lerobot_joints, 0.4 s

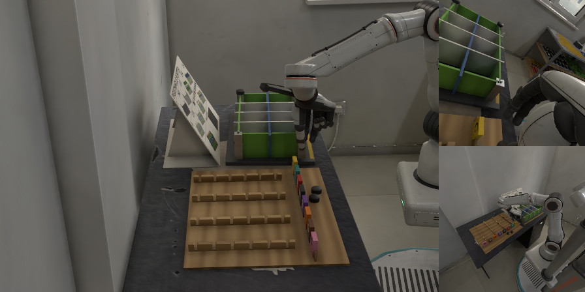R joints -26 10 101 -67 118 99, 493 82 146, 2 -3 -100, -30 -95 2, 38, tips 21 37 176, 34 96 178, 9 96 178, -14 57 94, -31 56 84. Torso joints 336. Base. Camera 462 1778 941, 16 -89 -43, -99 -16 -3
{"j1.pos": -26.3, "j2.pos": 10.4, "j3.pos": 100.9, "j4.pos": -66.9, "j5.pos": 117.6, "j6.pos": 99.0, "grip.pos": 28, "thumb_x.pos": 21.1, "thumb_y.pos": 36.8, "thumb_z.pos": 176.3, "index_x.pos": 34.1, "index_y.pos": 95.9, "index_z.pos": 178.2, "middle_x.pos": 8.7, "middle_y.pos": 96.3, "middle_z.pos": 177.8, "ring_x.pos": -14.0, "ring_y.pos": 57.2, "ring_z.pos": 93.9, "little_x.pos": -30.7, "little_y.pos": 55.6, "little_z.pos": 84.3, "t1.pos": 336.3, "forward.pos": 0.0, "left.pos": 0.0, "turn_left.pos": 0.0}

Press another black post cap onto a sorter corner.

{"j1.pos": -31.2, "j2.pos": 16.3, "j3.pos": 96.4, "j4.pos": -60.2, "j5.pos": 126.6, "j6.pos": 111.3, "grip.pos": 28, "thumb_x.pos": 21.3, "thumb_y.pos": 36.5, "thumb_z.pos": 176.3, "index_x.pos": 34.1, "index_y.pos": 95.9, "index_z.pos": 178.1, "middle_x.pos": 8.7, "middle_y.pos": 96.9, "middle_z.pos": 177.8, "ring_x.pos": -14.0, "ring_y.pos": 57.3, "ring_z.pos": 94.1, "little_x.pos": -30.4, "little_y.pos": 55.6, "little_z.pos": 84.3, "t1.pos": 336.3, "forward.pos": -0.1, "left.pos": 0.0, "turn_left.pos": 0.0}
